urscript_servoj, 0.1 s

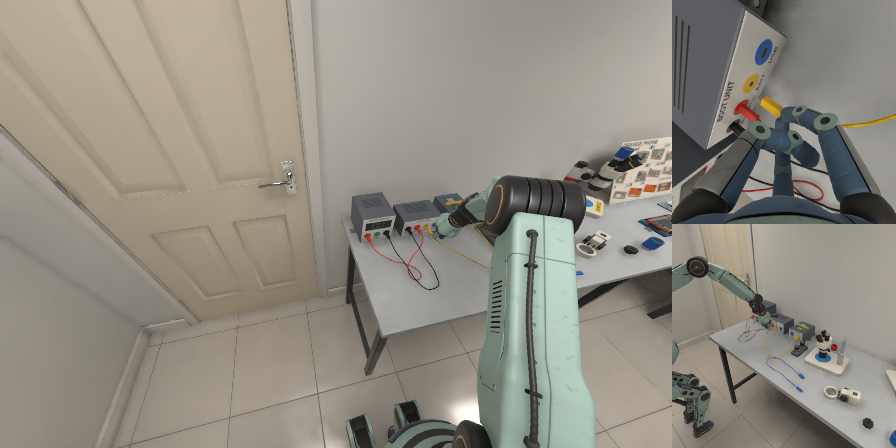R joints 34 50 76 38 30 117, 580 -344 821, 42 0 -91, -91 1 -42, 13, tips 0 27 99, 4 2 144, -12 4 148. Torso joints 247. Base. Camera 54 192 1498, 70 -16 -70, -22 -98 0
servoj([0.5955, 0.8673, 1.3329, 0.6714, 0.5285, 2.0397])
rq_move(232)
set_thumb([0.000, 0.027, 0.099])
set_index([0.004, 0.002, 0.144])
set_middle([-0.012, 0.004, 0.148])
set_torso([0.247])
set_base([0.000, 0.000, 0.0000])

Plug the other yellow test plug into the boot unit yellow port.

servoj([0.5975, 0.8960, 1.2773, 0.6451, 0.5510, 2.0688])
rq_move(237)
set_index([-0.004, 0.000, 0.140])
set_middle([-0.007, 0.004, 0.146])
set_base([0.000, 0.000, -0.0001])
